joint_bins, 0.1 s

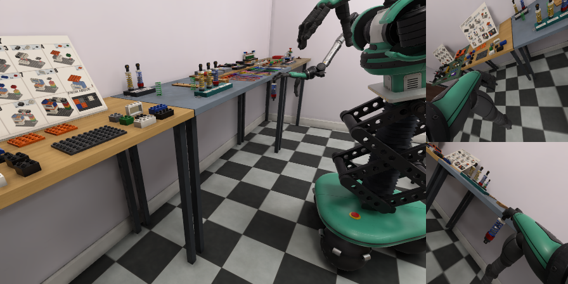R joints 7 102 -41 135 -57 -39 136, 453 -264 758, 54 18 -82, 79 22 57, 96, tips 16 -36 106, 21 129 107, 4 130 109, -12 131 104, -31 124 85. L joints 83 127 -43 130 105 -69 24, 361 432 1021, -1 0 -100, -98 -19 1, 96, tips 15 12 123, 21 -106 124, 4 -106 125, -13 -107 122, -28 -104 102. Torso joints 147. Base. Camera 449 1136 1042, 28 -87 -41, -96 -29 -3

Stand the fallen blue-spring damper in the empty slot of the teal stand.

137 137 132 132 133 136 134 255 128 128 128 128 128 128 128 128 128 128 128 128 128 128 128 128 128 129 128 128 127 128 255 128 128 128 128 128 128 128 128 128 128 128 128 128 128 128 127 128 128 128
